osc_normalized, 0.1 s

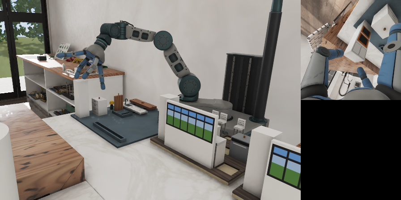R 670 -332 199, 65 10 -75, 1 99 14, 61, tips 0 -40 158, 124 0 138, 0 40 158, -124 0 138. Base. Camera 1131 688 404, -63 -73 -28, -76 65 3

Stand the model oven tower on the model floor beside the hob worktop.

[0.000, -0.002, -0.007, 0.000, 0.000, 0.000, 0.24, 0.000, 0.000, 0.000, 0.000, 0.000, 0.000, 0.000, 0.000, 0.000, 0.000, 0.000, 0.000, 0.000, 0.000, 0.000]
